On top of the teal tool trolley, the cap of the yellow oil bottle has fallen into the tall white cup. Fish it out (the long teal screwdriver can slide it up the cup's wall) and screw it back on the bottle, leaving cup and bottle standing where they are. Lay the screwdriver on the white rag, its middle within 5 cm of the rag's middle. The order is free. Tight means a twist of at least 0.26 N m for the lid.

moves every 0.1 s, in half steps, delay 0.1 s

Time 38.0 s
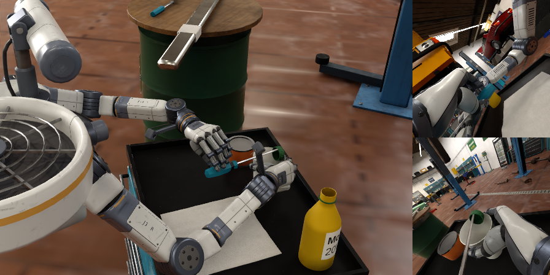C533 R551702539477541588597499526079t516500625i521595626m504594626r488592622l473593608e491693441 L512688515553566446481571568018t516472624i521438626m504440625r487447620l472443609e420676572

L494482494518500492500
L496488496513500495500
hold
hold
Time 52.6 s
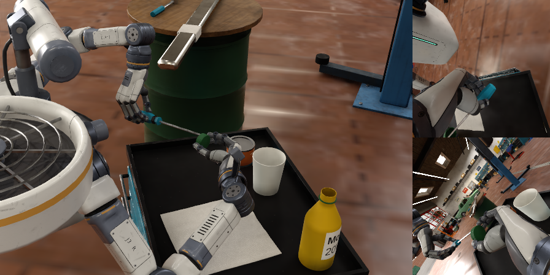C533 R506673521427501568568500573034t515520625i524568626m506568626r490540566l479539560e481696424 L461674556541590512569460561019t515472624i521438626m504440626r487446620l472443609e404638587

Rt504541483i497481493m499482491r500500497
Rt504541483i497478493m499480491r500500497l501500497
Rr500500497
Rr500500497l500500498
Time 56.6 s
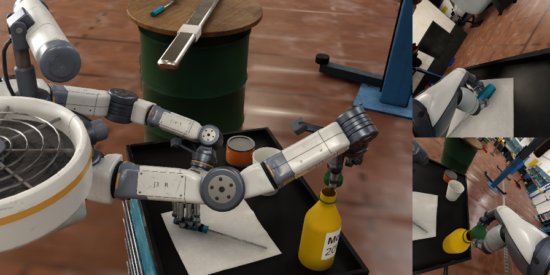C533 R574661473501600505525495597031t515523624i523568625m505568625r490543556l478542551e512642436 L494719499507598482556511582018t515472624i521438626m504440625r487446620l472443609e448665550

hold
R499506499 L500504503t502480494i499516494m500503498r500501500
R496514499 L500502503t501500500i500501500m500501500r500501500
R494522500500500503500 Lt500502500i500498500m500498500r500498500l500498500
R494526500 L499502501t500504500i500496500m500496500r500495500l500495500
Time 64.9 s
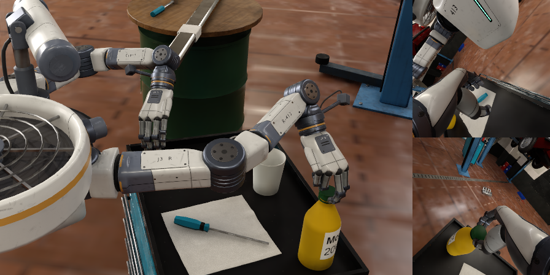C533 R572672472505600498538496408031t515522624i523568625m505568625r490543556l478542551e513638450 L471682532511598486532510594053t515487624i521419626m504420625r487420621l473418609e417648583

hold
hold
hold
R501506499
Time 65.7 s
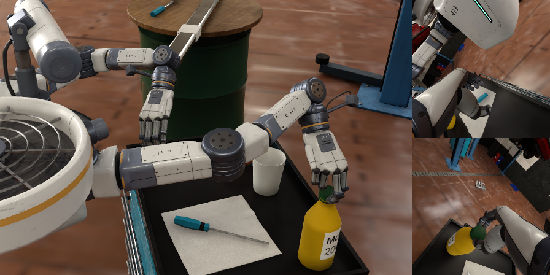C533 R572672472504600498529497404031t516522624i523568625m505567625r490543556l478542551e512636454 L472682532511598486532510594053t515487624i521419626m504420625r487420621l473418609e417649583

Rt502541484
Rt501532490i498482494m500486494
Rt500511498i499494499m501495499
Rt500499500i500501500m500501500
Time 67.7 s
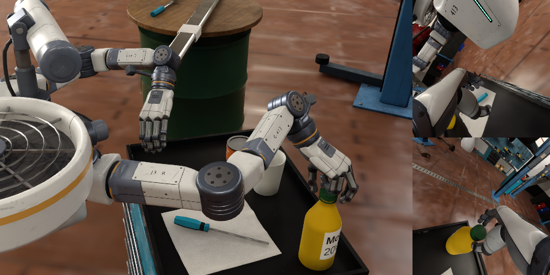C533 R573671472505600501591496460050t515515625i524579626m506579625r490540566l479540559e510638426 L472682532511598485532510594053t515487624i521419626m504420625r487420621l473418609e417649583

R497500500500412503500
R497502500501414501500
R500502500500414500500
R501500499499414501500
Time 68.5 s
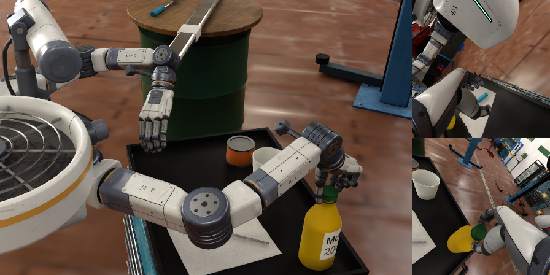C533 R572671472500600505564496576050t515515625i524579626m506579625r490540566l478540559e505641415 L472682532511598486532510594053t515487624i521419626m504420625r487420621l473418609e417649583

R500500500499438501500
R500500500500468500500
hold
hold
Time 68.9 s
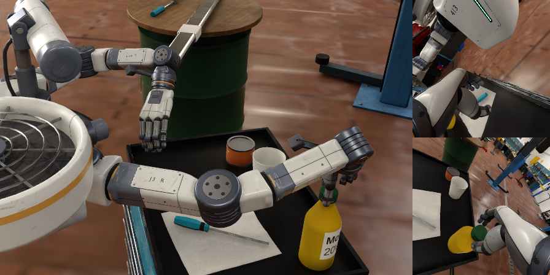C533 R572671473498600505526496597050t515515625i524579626m506579625r490540566l478540559e510640426 L472682533511598486532510594053t515487624i521419626m504420625r487420621l473418609e417649583

R500500500
R501498501500500500500t500505500i500494500m500495500
R503496500
R503496500t500505500i500494500m500495500
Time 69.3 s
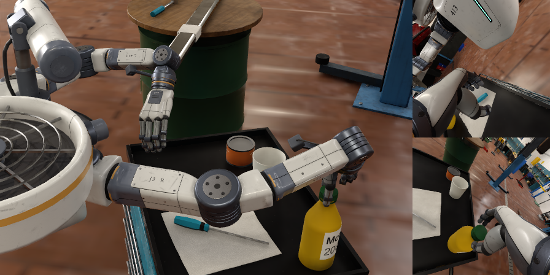C533 R572671472498600505525496597047t515516625i524577626m506578625r490540566l478540559e510640426 L472682532511598486532510594053t515487624i521419626m504420625r487420621l473418609e417649583

Rt500505500i500494500m500495500
Ri500494500m500495500
Rt499501500i500498500m500495500
Rt500505499i499495499m500498499
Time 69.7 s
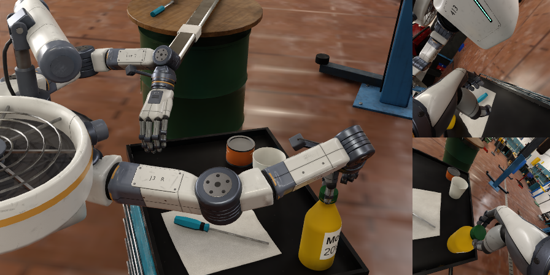C533 R573670472498600505525496597036t515521625i524570626m506571625r490540566l478540559e510639427 L472682532511598486532510594053t515487624i521419626m504420625r487420621l473418609e417649583

Rt501522495i498488497m500491497r500501498l501500499
Rt503535488i498482494m500485494r500500497l501500497
R500500500t504535487i498481494m499484494r500500497
Rt504535487i497480494m499483494r500500497l500500498
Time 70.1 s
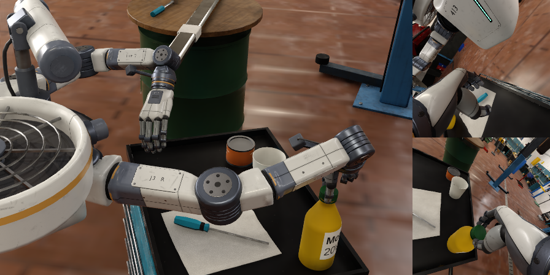C533 R573670472498600505525496597032t515523624i524569626m506570625r490540564l479540558e510639427 L472682532511598486532510594053t515487624i521419626m504420625r487420621l473418609e417649583

Rr500500497l500500498
Rr500500497l500500498
R500502500r500500497l501501498
R500508500
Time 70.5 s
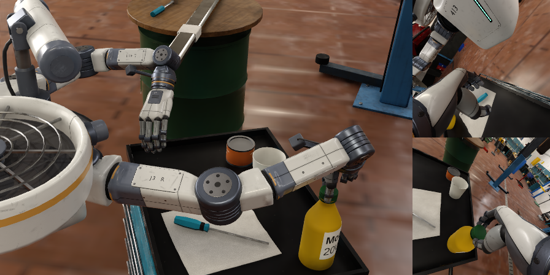C533 R573670473498600505525496597031t515523624i524569626m505570625r490540561l479540555e510639427 L472682532511598486532510594053t515487624i521419626m504420625r487420621l473418609e417649583

R500512500r500501497l500501498
R501514501t504538485i498478493m500482493l500500498
R501516501499506501500t505540483i498477492m500481492l500500498e493500487
R501516499499522501500r500501499l500501499
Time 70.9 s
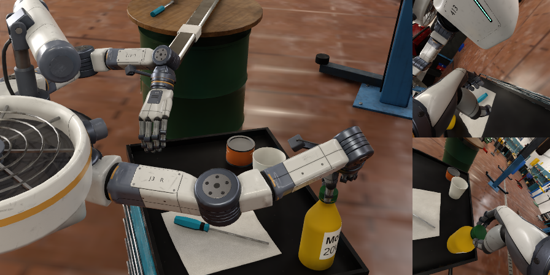C533 R573671473499600505525495597031t515523624i524568626m505569625r490541558l479541552e510640427 L471682532511598486532510594053t515487624i521419626m504420625r487420621l473418609e417649583

R501516499499534501500l500501499
R500518500499538501500
R500518500499540501500r499501499
R501518499500540500500
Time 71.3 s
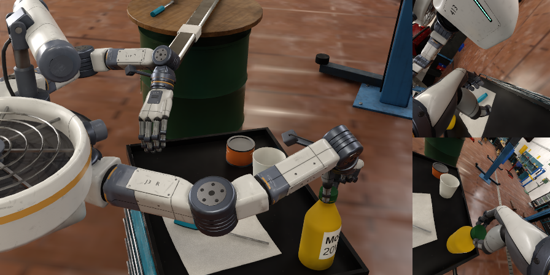C533 R573671473500600506545495589030t514523624i526567625m506569625r490542557l478542551e508640419 L471682532511598486532510594053t515487624i521419626m504420625r487420621l473418609e417649583

R501518499500538500500
R500518500499540501500
R500518500499540501500
R501518499499538501500
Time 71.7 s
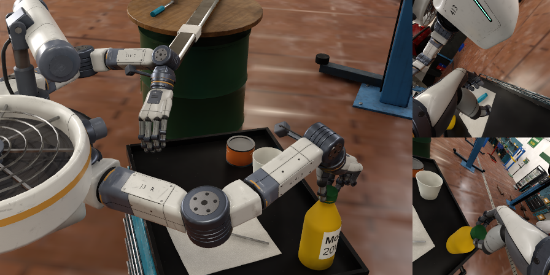C533 R573671473501600506569495572030t514523624i526567625m506569625r490542556l478542551e505640414 L471682532511598486532510594053t515487624i521419626m504420625r487420621l473418609e417649583

R501518499499538501500
R501518499499540501500t508540483r500501500
R501518499499540501500
R501518499499540501500
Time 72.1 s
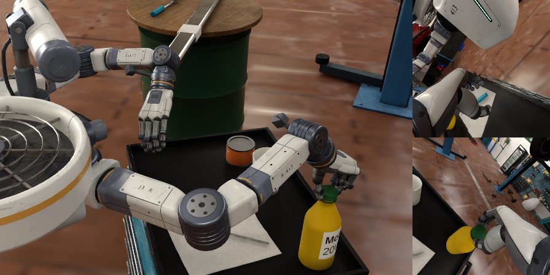C533 R573671473503600505587495550030t514523624i526567625m506569625r490542556l478542551e504640412 L471682532511598486532510594053t515487624i521419626m504420625r487420621l473418609e417649583

R500518500500538500500
R500518500500538500500
R501518499499540501500e506496511
R501518499499540501500e507492515
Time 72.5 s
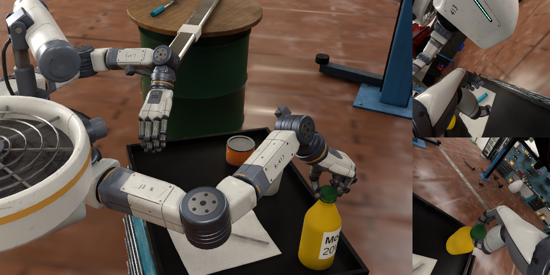C533 R573671473505600505597494523030t516523624i526567625m506569625r490543556l478542551e505640414 L471682532511598486532510594053t515487624i521419626m504420625r487420621l473418609e417649583

R501518499499540501500
R501518499499540501500
R501518499499540501500
R501518499499540501500
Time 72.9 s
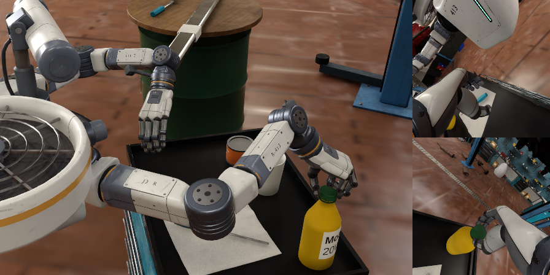C533 R573671473505600504600495495030t516523624i526567625m506569625r490543556l478542551e507638418 L471682532511598486532510594053t515487624i521419626m504420625r487420621l473418609e417649583

R501518499499540501500
R501518499497542500500
R501518499497540500500i495477492
R501518499499540501500
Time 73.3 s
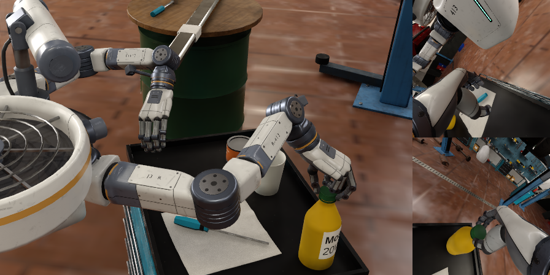C533 R573671473506600503594495466030t516523624i526568625m506569625r490543556l478542551e509638424 L471682532511598486532510594053t515487624i521419626m504420625r487420621l473418609e417649583

R501518496499532501500
R501518496499518501500
hold
hold
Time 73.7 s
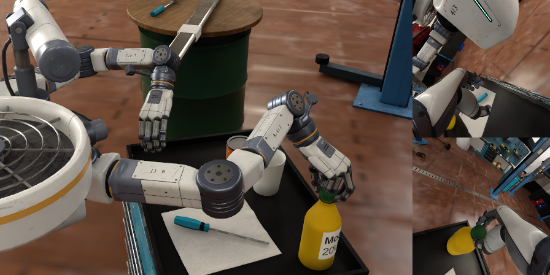C533 R573672473506600502585496447030t515523624i525568626m506569625r490543556l478542551e511637429 L471682533511598486532510594053t515487624i521419626m504420625r487420621l473418609e417649583

R500518497497516500500
R500518497497530500500
R500518497499534501500e509494537
R500518497499534501500
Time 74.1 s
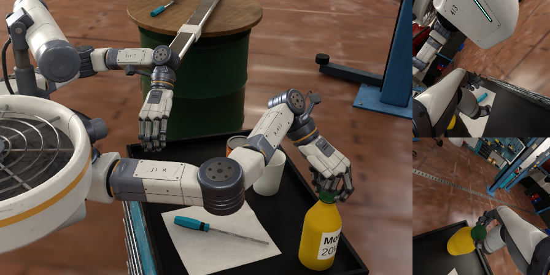C533 R573672473507600501579495439030t514524624i525568626m506570625r490543556l478542551e511637432 L471682532511598486532510594053t515487624i521419626m504420625r487420621l473418609e417649583

R500518497499522501500t510540484
hold
hold
R501522499
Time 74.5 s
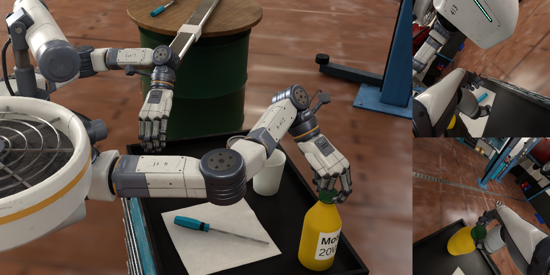C533 R573672472507600500569496428030t513524624i525568626m506570625r490543556l478542551e512636436 L471682532511598486532510594053t515487624i521419626m504420625r487420621l473418609e417649583

R501524499497504503500
R503524497497514503500t511540483i495476491
R503524497499522501500
R501524499499516501500t506540484i496479493
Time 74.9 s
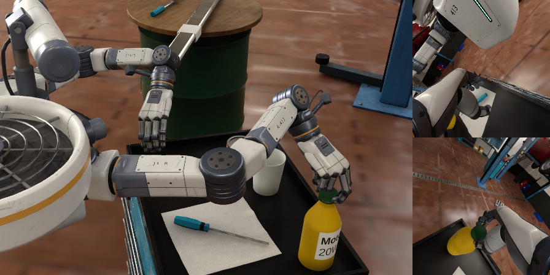C533 R573672472506600500566496425030t513524624i525568626m506570625r490543556l478542551e512636438 L471682532511598486532510594053t515487624i521419626m504420625r487420621l473418609e417649583

hold
R501524496497504503500
hold
hold
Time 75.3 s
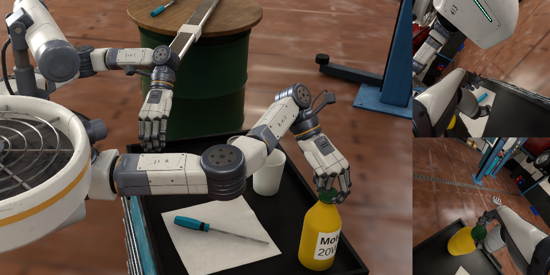C533 R573672473507600500561496421030t512524624i525568626m506570625r490543556l478542551e513636440 L471682532511598486532510594053t515487624i521419626m504420625r487420621l473418609e417649583

R501528496
R501532496
R501532496497510503500
R501532496499520504500
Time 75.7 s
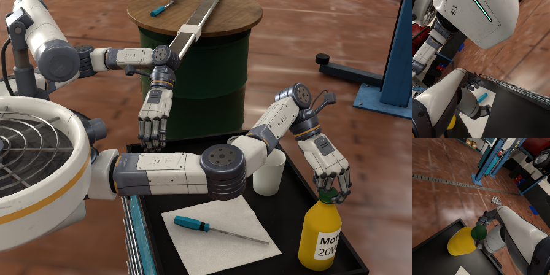C533 R573672473507600500561495421030t512524624i525568626m506570625r490543556l478542551e513636440 L471682532511598486532510594053t515487624i521419626m504420625r487420621l473418609e417649583

R501532496499524504500
R501530496497524503500
R500530494497516503500
hold
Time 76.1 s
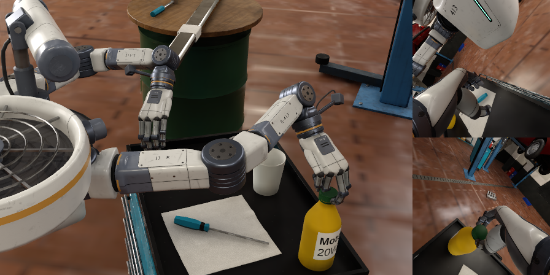C533 R573672473507600499549496413030t509525623i525567626m506571625r490543556l478542551e513636445 L471682532511598486532510594053t515487624i521419626m504420625r487420621l473418609e417649583

hold
R500530497
hold
hold
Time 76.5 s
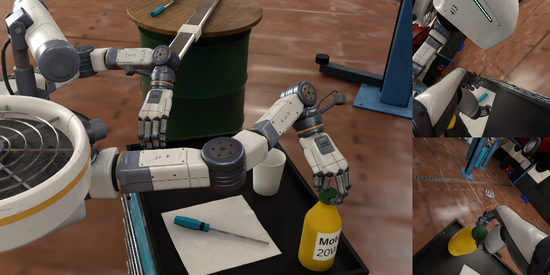C533 R573672472507600499547495412030t509525623i525567626m506571625r490543556l478542551e513636446 L471682532511598486532510594053t515487624i521419626m504420625r487420621l473418609e417649583

R500522497499498504500
R500514497499492504500
R500506497500492503500
R500500497499494501500
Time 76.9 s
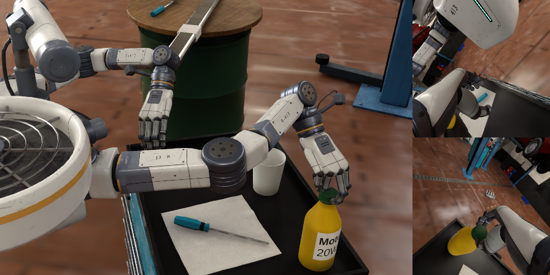C533 R573672472506600498549496413030t510525623i525567626m506571625r490543556l478542551e513636445 L471682532511598486532510594053t515487624i521419626m504420625r487420621l473418609e417649583

R500500497499496501500
hold
Rt506532489i496482494m500483494r500501499
Rt504528491i497484495m500485495
